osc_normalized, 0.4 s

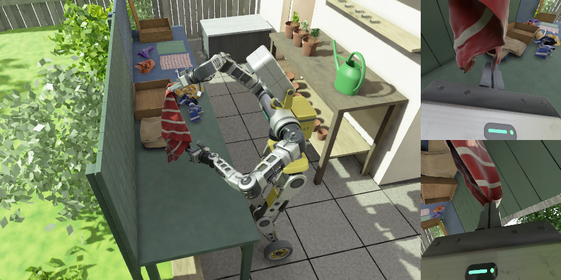R 552 -82 1366, 73 -38 -56, 61 75 28, 2. L 518 -61 981, 56 -79 -24, -83 -54 -15, 2. Base. Camera 591 1146 2112, -12 -74 -66, -98 19 -3

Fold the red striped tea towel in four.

[-0.002, -0.024, -0.027, 0.365, -0.238, -0.056, 1.00, -0.063, 0.100, 0.020, 0.000, 0.000, 0.000, 1.00, 0.000, 0.000, 0.000]
